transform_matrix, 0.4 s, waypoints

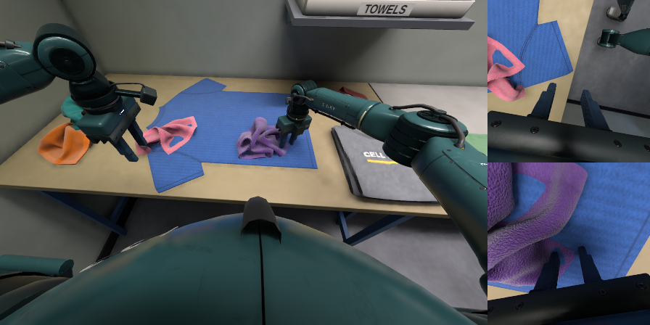R 594 -130 816, -3 5 -100, 42 -90 -5, 31. L 371 283 993, 0 0 -100, -100 0 0, 41. Base. Head 4 52. Camera 104 5 1305, 61 4 -79, 7 -100 0
right matrix: 0.905 0.424 -0.025 0.594 0.425 -0.904 0.049 -0.130 -0.002 -0.055 -0.998 0.816; gripper: 0.031
left matrix: 0.000 -1.000 0.003 0.371 -1.000 0.000 -0.004 0.283 0.004 -0.003 -1.000 0.993; gripper: 0.041
base: 0.000 0.000 0.000
head: 0.069 0.907

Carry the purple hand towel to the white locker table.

right matrix: 0.905 0.424 -0.026 0.594 0.425 -0.904 0.049 -0.130 -0.002 -0.055 -0.998 0.811; gripper: 0.021
head: 0.067 0.907
